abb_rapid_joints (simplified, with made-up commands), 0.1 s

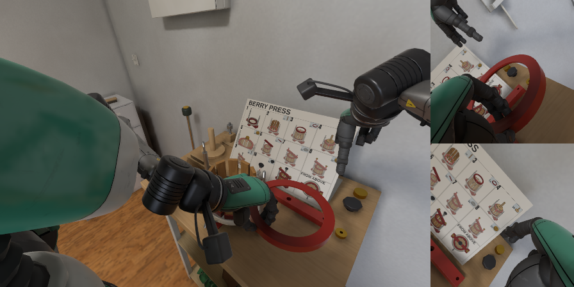R joints 133 64 -100 106 -97 76 -136, 559 -262 293, 0 0 -100, 100 -1 0, 96, tips 15 -12 123, 23 106 124, 6 106 125, -10 40 66, -21 39 60. L joints 117 16 -87 129 56 -78 83, 360 -137 226, 18 -13 -98, -79 58 -22, 14, tips 15 -32 123, 23 -60 125, 7 -61 125, -10 -43 56, -22 -42 51. Torso joints 177. Base. Camera 119 -205 580, 71 44 -54, 47 -88 -10
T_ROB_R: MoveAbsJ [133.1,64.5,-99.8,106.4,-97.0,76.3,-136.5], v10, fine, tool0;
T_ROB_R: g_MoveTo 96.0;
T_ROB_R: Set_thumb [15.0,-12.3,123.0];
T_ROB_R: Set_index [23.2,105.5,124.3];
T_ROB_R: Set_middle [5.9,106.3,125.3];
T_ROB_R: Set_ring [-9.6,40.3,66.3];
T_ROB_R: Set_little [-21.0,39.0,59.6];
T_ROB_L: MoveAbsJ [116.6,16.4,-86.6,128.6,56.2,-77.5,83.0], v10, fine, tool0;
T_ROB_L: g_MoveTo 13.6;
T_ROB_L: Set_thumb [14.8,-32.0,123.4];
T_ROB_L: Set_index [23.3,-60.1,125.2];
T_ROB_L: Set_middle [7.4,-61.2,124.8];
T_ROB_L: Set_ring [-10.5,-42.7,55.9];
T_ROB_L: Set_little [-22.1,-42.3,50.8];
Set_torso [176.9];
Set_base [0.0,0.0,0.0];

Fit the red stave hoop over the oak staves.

T_ROB_R: MoveAbsJ [133.2,64.4,-99.8,106.4,-97.1,76.3,-136.5], v10, fine, tool0;
T_ROB_R: Set_thumb [14.9,-12.0,123.1];
T_ROB_R: Set_index [23.1,105.6,124.2];
T_ROB_R: Set_middle [6.0,106.3,125.3];
T_ROB_R: Set_ring [-9.6,40.4,66.3];
T_ROB_R: Set_little [-20.9,38.8,60.5];
T_ROB_L: MoveAbsJ [121.0,17.1,-81.4,128.6,63.0,-86.3,86.9], v300, fine, tool0;
T_ROB_L: g_MoveTo 0.0;
T_ROB_L: Set_thumb [17.8,-56.5,114.0];
T_ROB_L: Set_index [21.2,-46.4,120.0];
T_ROB_L: Set_middle [5.9,-48.4,118.8];
T_ROB_L: Set_ring [-10.7,-42.9,55.8];
T_ROB_L: Set_little [-21.7,-42.3,50.7];
